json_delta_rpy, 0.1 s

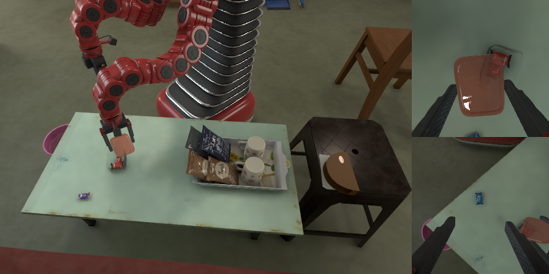R 509 -7 232, 2 1 -100, 0 100 1, 80. L 581 179 97, 5 0 -100, 99 -16 5, 76. Camera 699 818 870, -40 -46 -79, -76 65 0

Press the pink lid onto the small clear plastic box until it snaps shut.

{"left": {"position": {"x": 7.6, "y": 1.2, "z": 0.9}, "rotation": {"roll": 0.1, "pitch": 0.6, "yaw": -3.9}, "grip": 0.82}}
